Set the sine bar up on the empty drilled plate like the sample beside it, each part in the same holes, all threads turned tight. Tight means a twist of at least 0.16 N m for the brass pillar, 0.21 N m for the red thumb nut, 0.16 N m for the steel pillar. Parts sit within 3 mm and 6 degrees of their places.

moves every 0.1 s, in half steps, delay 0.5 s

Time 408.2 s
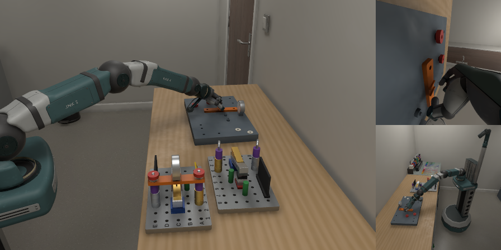C528 R538637553578563503496500600021t516521606i517572607m506544575e443570462

hold
Rt501505500i501495500
hold
Ri501495500
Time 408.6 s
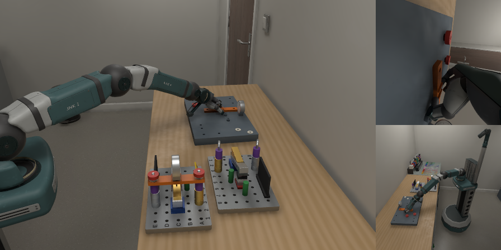C528 R537641553578563503496500600021t516521606i517572607m506544575e444573463

Ri500495500
Ri499500500
Ri500498499m500500499
Rt500504498i501495497m500500497
Rt500506498i501492497
R500494500m500500497
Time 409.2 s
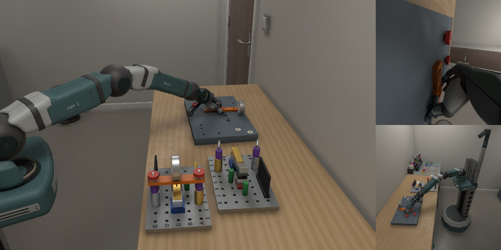C528 R537641553578563503496500600015t517526606i518567608m506544575e444573463

R500484500t501508498i502491497m500500497
R499468498m500500497
R501452496t500508497i501490496m500500497
R502432489m500500497
R502418476500502500500
R503414456500504500500i502490496m500500497
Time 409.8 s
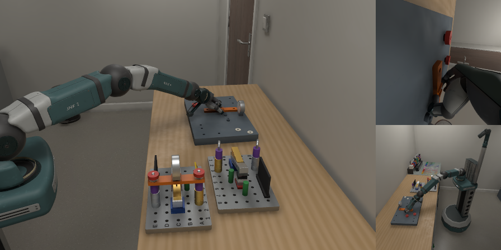C528 R537641553578563503496500600013t517527606i517566607m506544572e444573463

R509422435500508500500
R512440415498510501500m500500497
R513462402499512503500
R515478395500512500500
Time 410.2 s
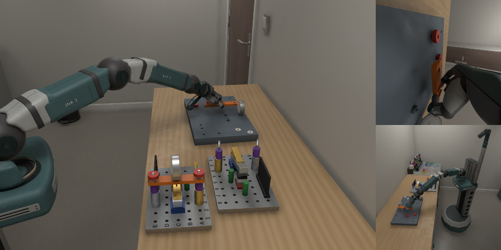C528 R538632552578563503496500600013t518527607i517565608m506544568e443566462

R516492392500514500500m500501499
R516496390500514500500
R516498390498514501500
R516496390498514501500
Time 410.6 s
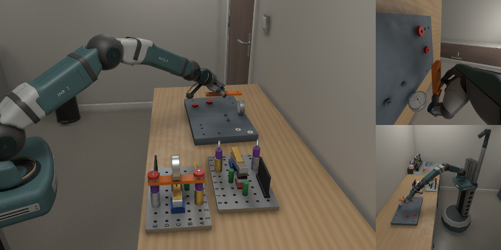C528 R539616540578563500501500600013t518527607i518565608m506544565e441548454

R518496389501516502500
R518496389501516502500
R516498390500516500500
R516498390498516501500
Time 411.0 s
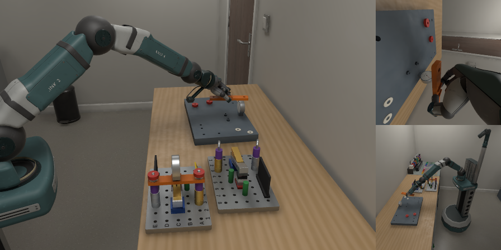C528 R542613517578563492510499599013t518527607i518565608m506545563e439535444

R518496389498516501500
R518496389500518500500
R516496390500518500500
R515496388500518500500
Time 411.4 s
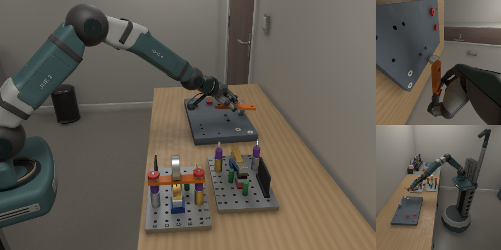C528 R544612494576563484521499598013t518527607i518565608m506545563e438528435

R516498390500518500500
R516498390500518500500
R516496390498518501500
R515496388498518501500
